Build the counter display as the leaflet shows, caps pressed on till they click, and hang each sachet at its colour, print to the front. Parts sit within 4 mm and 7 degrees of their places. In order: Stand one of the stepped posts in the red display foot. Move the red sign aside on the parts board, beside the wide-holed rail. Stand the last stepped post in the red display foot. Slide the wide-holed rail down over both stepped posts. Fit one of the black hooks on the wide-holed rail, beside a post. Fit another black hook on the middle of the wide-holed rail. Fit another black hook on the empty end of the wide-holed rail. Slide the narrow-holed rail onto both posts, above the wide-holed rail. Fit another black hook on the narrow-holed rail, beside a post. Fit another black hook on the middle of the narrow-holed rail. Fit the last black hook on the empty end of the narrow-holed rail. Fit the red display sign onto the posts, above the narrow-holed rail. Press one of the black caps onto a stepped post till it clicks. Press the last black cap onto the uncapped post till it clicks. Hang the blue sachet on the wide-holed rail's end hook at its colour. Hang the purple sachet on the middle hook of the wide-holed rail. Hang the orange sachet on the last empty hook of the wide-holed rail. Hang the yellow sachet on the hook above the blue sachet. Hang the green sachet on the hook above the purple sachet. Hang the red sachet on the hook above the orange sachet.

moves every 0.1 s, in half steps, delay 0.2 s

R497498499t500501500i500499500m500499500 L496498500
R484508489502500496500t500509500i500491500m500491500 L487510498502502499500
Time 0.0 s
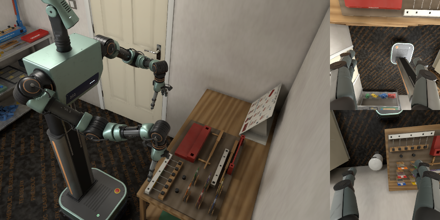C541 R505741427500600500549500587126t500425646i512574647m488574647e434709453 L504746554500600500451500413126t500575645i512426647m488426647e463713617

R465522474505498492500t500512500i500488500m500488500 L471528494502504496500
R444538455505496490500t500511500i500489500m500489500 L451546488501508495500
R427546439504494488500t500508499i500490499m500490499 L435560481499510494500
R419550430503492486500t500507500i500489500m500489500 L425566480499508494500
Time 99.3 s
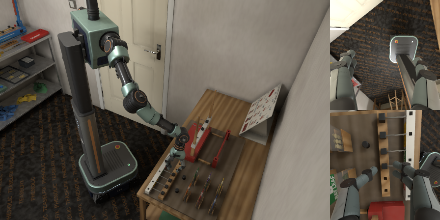C541 R529804471487597478412499547034t500474646i512525646m488525646e474699494 L416784687498600504549504413126t500575645i512426647m488426647e348735646

R503542501502498499500
R500552504
R501544502
R499532503
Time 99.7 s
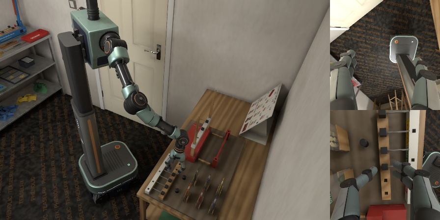C541 R530810471488597479411499546034t500474646i512525646m488525646e474705497 L416784687498600504549504413126t500575645i512426647m488426647e348735646

R498520501
hold
R497500499
hold
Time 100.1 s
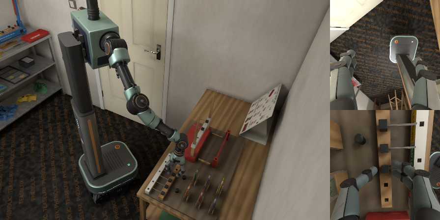C541 R530816471488597479411499546034t500474646i512525646m488525646e476712504 L416784687498600504549504413126t500575645i512426647m488426647e348735646

R498498501
Rt500505500i500496500m500496500
Ri500495500m500495500
Rt500505500
Rt500505500i500495500m500495500
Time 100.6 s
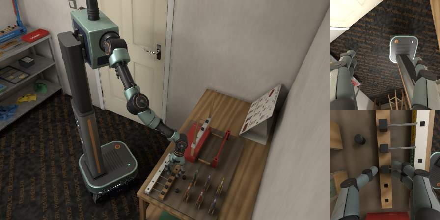C541 R530816471488597478411499546030t500476646i512524646m488523646e476713504 L416784687498600504549504413126t500575645i512426647m488426647e348735646

Rt500505500i500495500m500495500
Rt500505500i500495500m500495500
Rt500505500i500495500m500495500
Rt500505500i500495500m500495500
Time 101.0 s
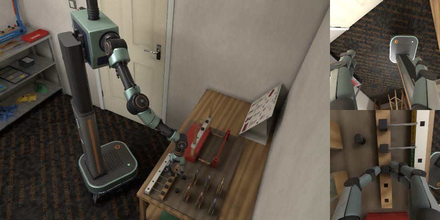C541 R530816471488597478411499546019t500482646i512518646m488518646e476713504 L416784687498600504549504413126t500575645i512426647m488426647e348735646

Rt500501500i500499500m500499500
Rt500505497i500497498m500496498
Rt500509496i500494497m500493497
R498498501t500511495i500492497m500491497
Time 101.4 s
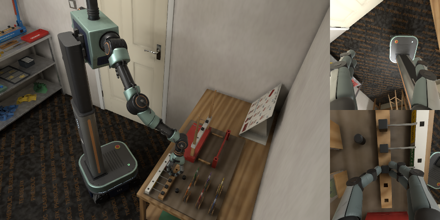C541 R530816471488597478411499546015t500484646i512516647m488516647e476713504 L416784687498600504549504413126t500575645i512426647m488426647e348735646

R498494501m500491497
R500474500i500491497
R499452503m500491496
R495440526499494505500
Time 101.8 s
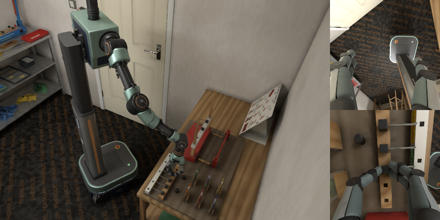C541 R530816471488597478411499546013t500486645i512516646m488516647e476712504 L416784687498600504549504413126t500575645i512426647m488426647e348735646

R490440553499486510500
R492448582501484513500
R497454603502484515500
R510458611502486511500
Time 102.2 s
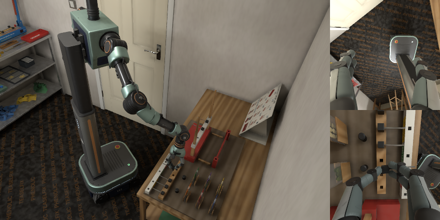C541 R529804478485596477409496540013t500486645i512515646m488515646e474702495 L416783686498600504549504413126t500575645i512426647m488426647e348735646

R522458609502490508500
R533456607
R542452599
R553448590502504499500
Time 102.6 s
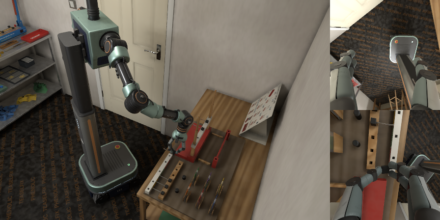C541 R532796500480595476406488532013t500486645i512515646m488515646e475701496 L416784687498600504549504413126t500575645i512426647m488426647e348735646

R563444581502506496500
R574442563501510495500
R585438547499512494500
R590442517496514493500
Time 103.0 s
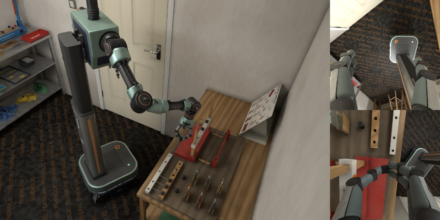C541 R544785518481596478407489535013t500486645i512515646m488515646e481709504 L416784687498600504549504413126t500575645i512426647m488426647e348735646

R589452497495516491500
R574470483496514493500
R549492480497510495500
R520506487
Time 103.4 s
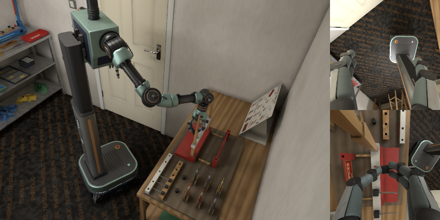C541 R563775521483596478411494545013t500486645i512515646m488515646e493712518 L416784687498600504549504413126t500575645i512426647m488426647e348735646

R504510495
R497508499
hold
R498500501
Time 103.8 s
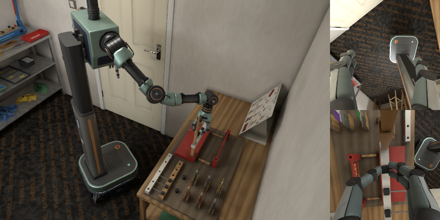C541 R568776518483596478412496547013t500486645i512515646m488515646e498712524 L416784687498600504549504413126t500575645i512426647m488426647e348735646

hold
hold
hold
R495502499510504496500
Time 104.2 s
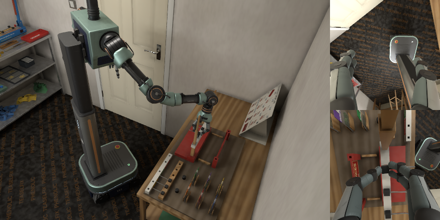C541 R568777518484596477412496547013t500486645i512515646m488515646e498712525 L416784687498600504549504413126t500575645i512426647m488426647e348735646

R493508497516506492500
R493508497515504493500
R496508500
R496512500
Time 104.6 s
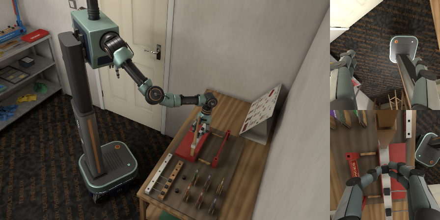C541 R567778518486598484413496549013t500486645i512515646m488515646e497711521 L416784687498600504549504413126t500575645i512426647m488426647e348735646

R497516499
R496510498
hold
hold
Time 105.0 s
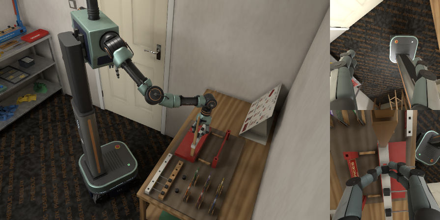C541 R567780518487598486413495549012t500486645i512515646m488515646e497711521 L416784687498600504549504413126t500575645i512426647m488426647e348735646

hold
R496492500
R496478500500500500500
R496476498
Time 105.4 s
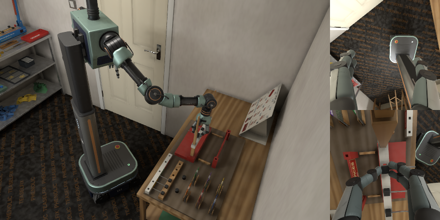C541 R567780519487598486413495549012t500486645i512515646m488515646e497711521 L416784687498600504549504413126t500575645i512426647m488426647e348735646

hold
hold
hold
hold
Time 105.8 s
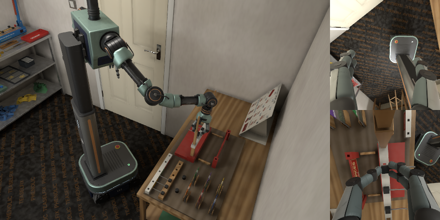C541 R567777518486598485413495549013t500485645i512515646m488515646e496711520 L416784687498600504549504413126t500575645i512426647m488426647e348736646

hold
R497504499501502497500
R498512497500502496500
R496514498501502497500
R496512498
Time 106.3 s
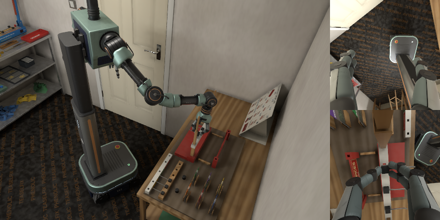C541 R567777518487598485413496550013t500485645i512515646m488515646e496711520 L416784687498600504549504413126t500575645i512426647m488426647e348735646

R496514498
R496514498
R497512499
hold
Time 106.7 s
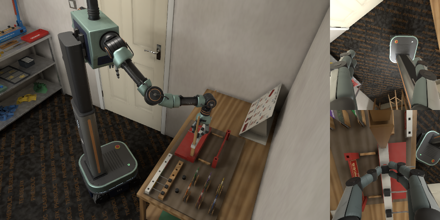C541 R567780518487598484414497550013t500486645i512515646m488515646e496712521 L416784687498600504549504413126t500575645i512426647m488426647e348735646

hold
hold
R497492499
R496476500502500499500
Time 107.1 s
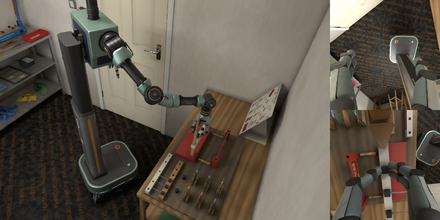C541 R567780518487598484414497550012t500486645i512515646m488515646e496712521 L415784687498600504549504413126t500575645i512426647m488426647e348735646

R497476499501500497500
hold
hold
hold
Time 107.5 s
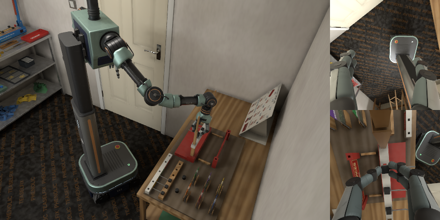C541 R567777518488598484414497550013t500485645i512515646m488515646e495711519 L416784687497600504549504413126t500575645i512426647m488426647e348736646

R496502498
R495510496502502499500
R495514496
R496514498
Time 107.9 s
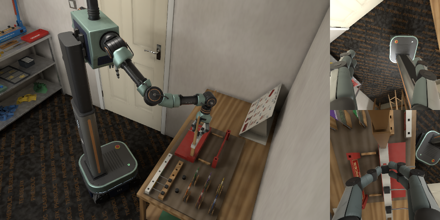C541 R567777518488598484414498550013t500485645i512515646m488515646e496711519 L416784687498600504549504413126t500575645i512426647m488426647e348735646

R498516497
R498516497t500509497i500491496m500493498
R496512498
hold
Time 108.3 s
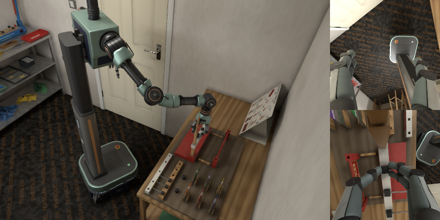C541 R567780518487598483414498551013t500485645i512515646m488515646e496712520 L416784687498600504549504413126t500575645i512426647m488426647e348735646

Rt500510496i500493498m500492498
hold
hold
R497506499
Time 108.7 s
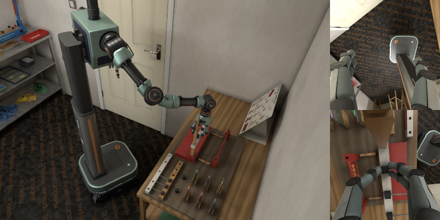C541 R567781518487598483414497551013t500485645i512515646m488515646e496712521 L416784687498600504549504413126t500575645i512426647m488426647e348735646

R498516501
R498518501
R497510499
hold
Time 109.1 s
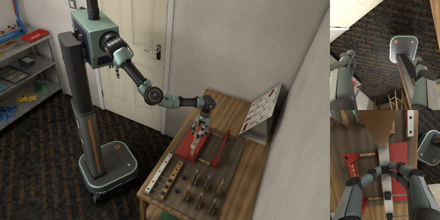C541 R567783518487598484414497551013t500485645i512515646m488515646e496713522 L416784687498600504549504413126t500575645i512426647m488426647e348735646

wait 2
R497504499t500505498i500496499m500496499
Rt500499500i500499500m500499500
Rt500498500i500502500m500502500
Rt500498500i500503500m500503500
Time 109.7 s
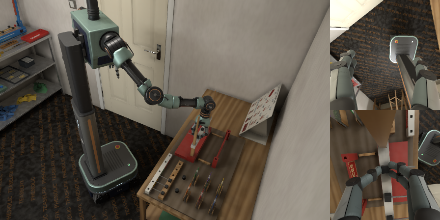C541 R567784518487598483414497551013t500485645i512515646m488515646e496713522 L416784687498600504549504413126t500575645i512426647m488426647e348735646

Rt500497500i500505500m500505500
R497504499t500495500i500505500m500507501
Rt500495500
hold
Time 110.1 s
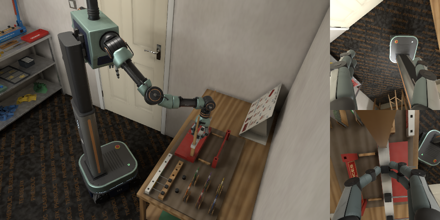C541 R567784518487598483414498551018t500482645i512518646m488516646e496713523 L416784687498600504549504413126t500575645i512426647m488426647e348735646

R497498499502500499500
R497496499498500501500i500501500
R498494501495500503500
R498492501493500504500
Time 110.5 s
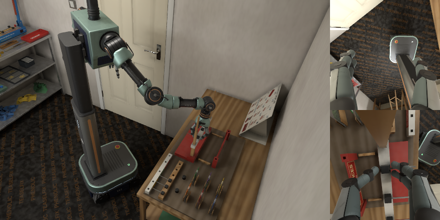C541 R567785518487598484414497551027t500477645i512521646m488522647e496713523 L416784687498600504549504413126t500575645i512426647m488426647e348735646

R499488503493500504500
R501472506
R503458512
R504452514
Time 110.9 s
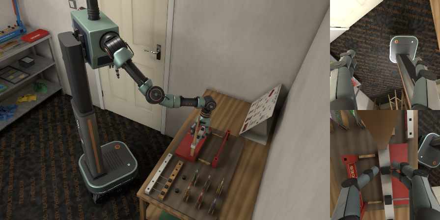C541 R567784518484597479414497551028t500477645i512522646m488522647e498713526 L416784687498600504549504413126t500575645i512426647m488426647e348735646

R504460514503500498500
R504474510
hold
hold
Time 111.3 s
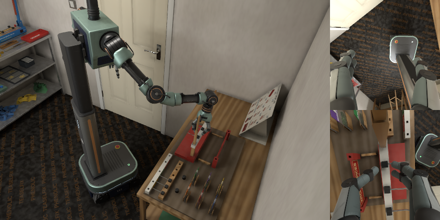C541 R568776520485597480414497551028t500477645i512522646m488522647e498712524 L416784687498600504549504413126t500575645i512426647m488426647e348735646

R496498500
hold
hold
R477496509499498498500t500495500i500504500m500504500
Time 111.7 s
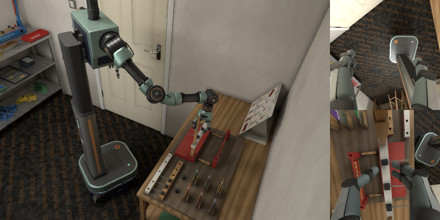C541 R569775521485597480414497551028t500477645i512522646m488522647e498711524 L416784687498600504549504413126t500575645i512426647m488426647e348735646

R457496517497494499500t500493500i500507500m500507500
R426500517498494501500
R406508511499494505500
R394520492497496507500
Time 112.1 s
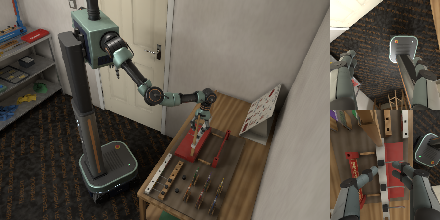C541 R565775522486597479413498550034t500474645i512525646m488525647e495712520 L416784687498600504549504413126t500575645i512426647m488426647e348735646

R401528472495498508500
R410536449494502509500
R424540437493502507500
R433542429493502504500
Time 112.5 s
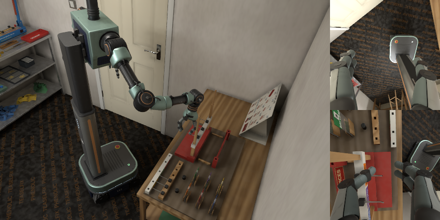C541 R545779521483596476412496547041t500470645i512529646m488529647e483708505 L416784687498600504549504413126t500575645i512426647m488426647e348735646

R438544425492502502500
R439544420492502502500
R442544421493502500500
R445544421495502499500
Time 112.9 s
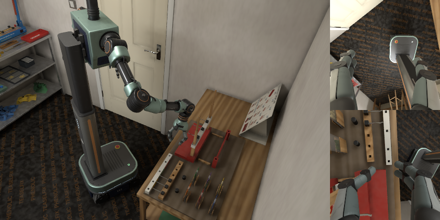C541 R531788507479593471412496548041t500470645i512529646m488529647e477698495 L416784687498600504549504413126t500575645i512426647m488426647e348735646

R443546422495500499500
R441544423495498499500
R446542430496496498500
R456534447496496498500
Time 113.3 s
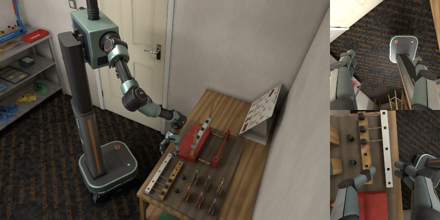C541 R519798490479592467413498549041t500470645i512529646m488529647e473693490 L416784687498600504549504413126t500575645i512426647m488426647e348735646

R467528466
R483518484
R493514497500498500500
R499508503
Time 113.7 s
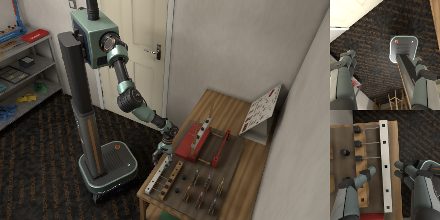C541 R510806478481591464412500547042t500470645i512529646m488529647e468694489 L416783686498600504549504413126t500575645i512426647m488426647e348735646

R499504503
hold
hold
hold
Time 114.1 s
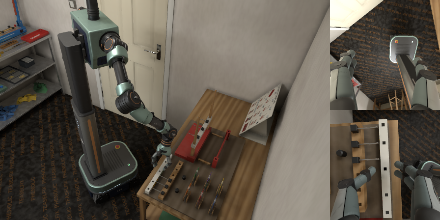C541 R509809477481591464412500547042t500470645i512529646m488529647e466697490 L416784687498600504549504413126t500575645i512426647m488426647e348735646

hold
hold
R499498503
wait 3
R499520503
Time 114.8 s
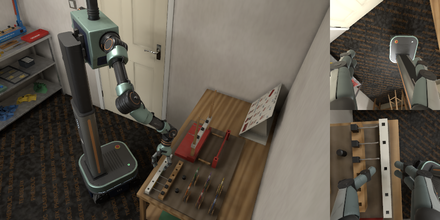C541 R509809477481591464411500546042t500470645i512529646m488529647e466698490 L416784687498600504549504413126t500575645i512426647m488426647e348735646

R499542503
R498552504
R499544503
R498532504
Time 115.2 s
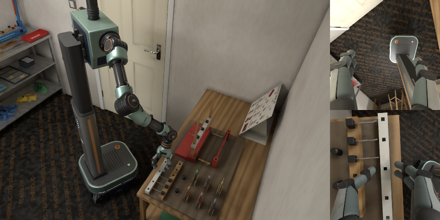C541 R509814478481592464412500547042t500470645i512529646m488529647e464704493 L416784687498600504549504413126t500575645i512426647m488426647e348736646

R498520504
hold
hold
hold
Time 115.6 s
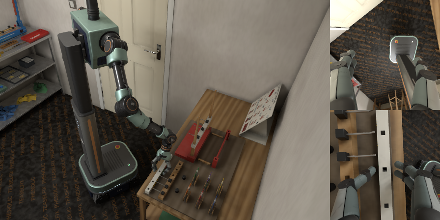C541 R509821478481591464412500547042t500470645i512529646m488529647e462713498 L416784687498600504549504413126t500575645i512426647m488426647e348735646

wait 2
Rt500504500i500496500m500495500
Rt500505500
Ri500495500m500495500
Rt500505500i500496500m500495500
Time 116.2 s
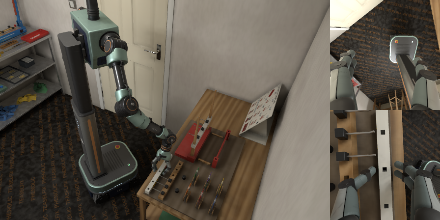C541 R509821478481591464411500547038t500472645i512527646m488527647e462713499 L416784687498600504549504413126t500575645i512426647m488426647e348735646

Rt500505500i500496500m500495500
Rt500505500i500496500m500495500
Rt500505500i500496500m500495500
Rt500502500i500496500m500495500
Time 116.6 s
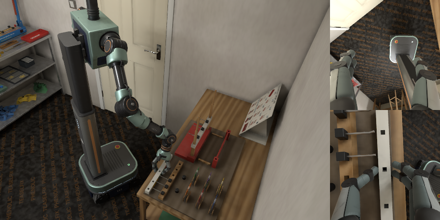C541 R509821478481591464411500547027t500478645i512523646m488521647e462713499 L416784687498600504549504413126t500575645i512426647m488426647e348735646

Rt500499500i500496500m500499500
Rt500502499i500499500m500498499
Rt500513495i500493497m500491496
Rt500524489i500485494m500483493
R500494500t500530485i500479491m500477490
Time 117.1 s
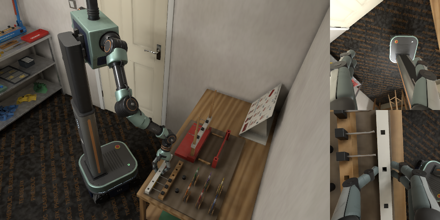C541 R509821478481591464411500547024t500478646i512519647m488519647e462713499 L416784687498600504549504413126t500575645i512426647m488426647e348735646

R500474500
R499452503500502500500
R500440512500506500500
R500438526499512498500m500477490
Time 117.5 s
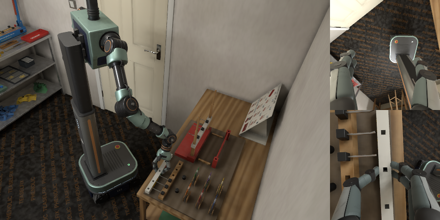C541 R510819478481591464411500546020t500482644i512519646m488518646e462711497 L416784687498600504549504413126t500575645i512426647m488426647e348736646

R500438561499528494500
R502444595499544491500
R507448615497554488500
R509450619494558487500
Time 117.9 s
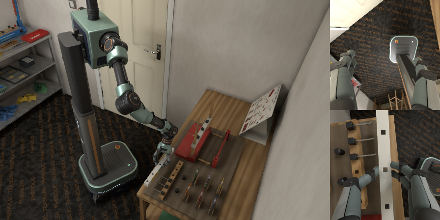C541 R510807484480592465416502555020t500482644i512519646m488518646e466698490 L416783686498600504549504413126t500575645i512426647m488426647e348735646

R513452614496558486500
R517454616498558485500
R522456613500556484500
R526454615501558483500
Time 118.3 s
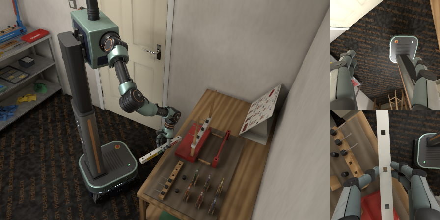C541 R512797508476593472445511583020t500482644i512519646m488518646e471696491 L416784687498600504549504413126t500575645i512426647m488426647e348735646

R531454615503558482500
R531456612506556482500
R535454615508556483500
R538450615509556485500
